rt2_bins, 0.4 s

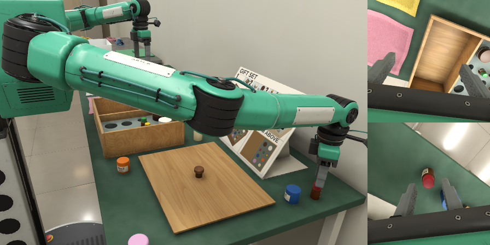R 758 -467 73, 0 -1 -100, -71 -70 1, 42. L 448 330 280, 0 0 -100, 17 -99 0, 110. Base. Camera 150 -920 544, 34 84 -42, 93 -37 1

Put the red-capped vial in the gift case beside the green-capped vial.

0 128 128 105 128 128 128 157 128 128 128 128 128 128 0 128 128 128
